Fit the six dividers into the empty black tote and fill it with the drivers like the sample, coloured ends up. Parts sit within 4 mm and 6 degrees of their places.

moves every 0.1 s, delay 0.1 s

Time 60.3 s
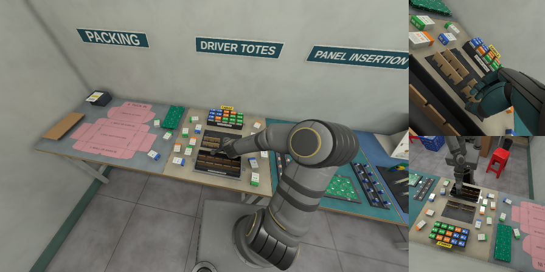C552 R531663358500600506512494599014t512525604i518553605m503553605e557556289

R532518532496505500500
R522525522497504500500
R513526513498504500500
R505518505
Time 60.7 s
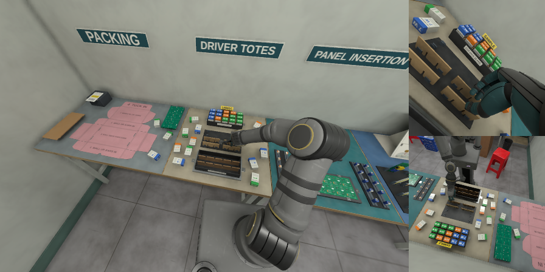C552 R542668370500600501519500598014t512526604i518553605m503553605e561563295

hold
hold
R500500500
hold
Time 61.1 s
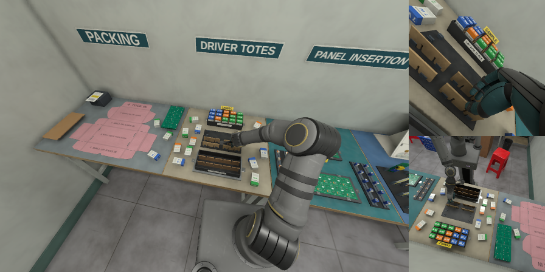C552 R543672371500600500521500598014t512526604i518553605m503553605e563566299

R500501500
R500506500
R500512500
R501517500500499500500
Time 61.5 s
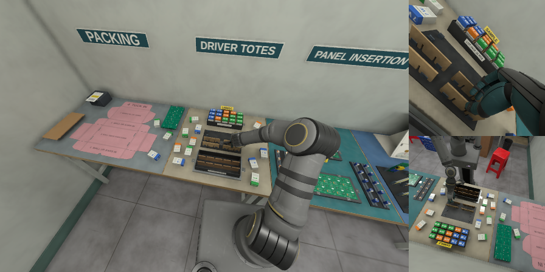C552 R543674371500600500521500598014t512526604i518553605m503553605e563566299

R501517500t500502500i500497500m500497500
R501511500t500505500i500495500m500495500
R500505500i500494500
Rt500504500i500494500m500495500
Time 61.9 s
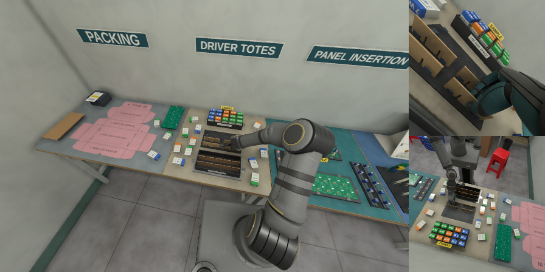C552 R543679371500600500520500598008t512528604i518549606m503549605e565570302

R500500500t500504500i500494500m500495500
Rt500504500i500495500m500495500
R501498500t500504500m500496500
R501490500t501510496i499492496m500497498
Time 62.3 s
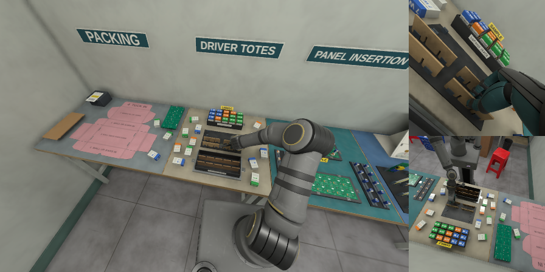C552 R543679371500600500520500598001t512531605i518544606m503544606e565571302

R500479500t503520491i498486493m501494496
R499468499500498500500t504528484i498481489m501492494e492478482
R497463497500495500500t504527486i497482491
R491470491501484500500i497482491m501490495
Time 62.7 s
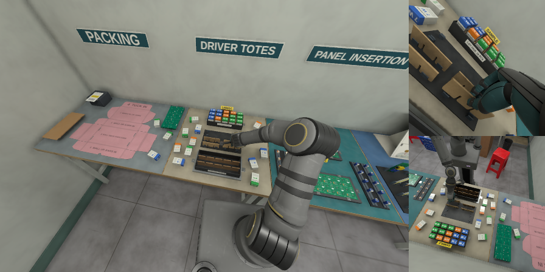C552 R543671371500600500519500598000t512534604i518543605m504544605e563566299

R483481484501473500500i498481491
R478492479501464500500m500490495
R477497478501461501500
R477499478501461501500
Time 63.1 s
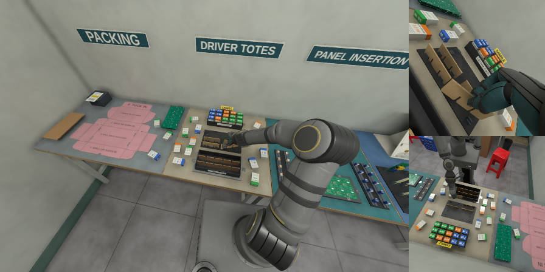C552 R537665366500600501487499599000t512534604i517542606m506544605e562560292

R477500477501461501500
R477500477501461501500
R476501478501461501500
R476500478501461502500e510508502
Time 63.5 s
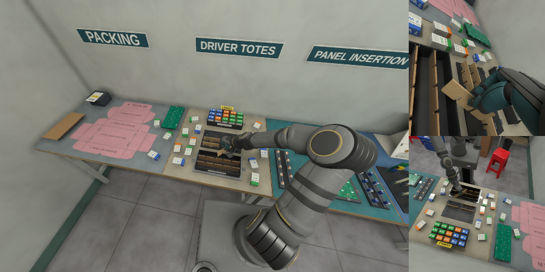C552 R528665358499600503443497582000t512534604i517543606m505544605e570561289

R476500478500461502500e505507506
R477500479500461502500e502507508
R478502480500462502500e500509511
R482505483500468501500e500510512
